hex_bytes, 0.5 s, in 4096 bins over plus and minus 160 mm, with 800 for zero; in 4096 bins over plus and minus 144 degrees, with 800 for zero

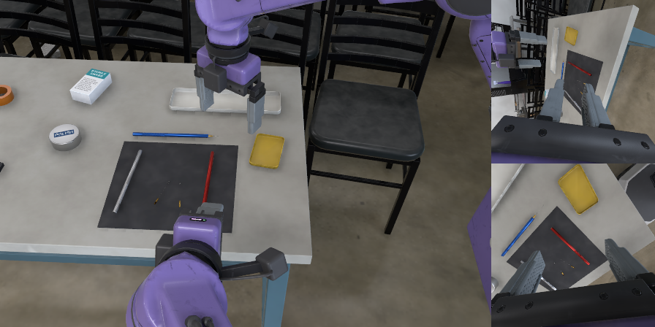R -21 543 630, 1 100 1, 81 -1 -58, 94. L -40 517 373, 9 53 84, -6 85 -53, 30. Camera 693, 1 73 68, 100 -1 0

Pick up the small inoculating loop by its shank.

35F5E8B3C8037FB6AC0007649197DE94E7FE7FDAE4
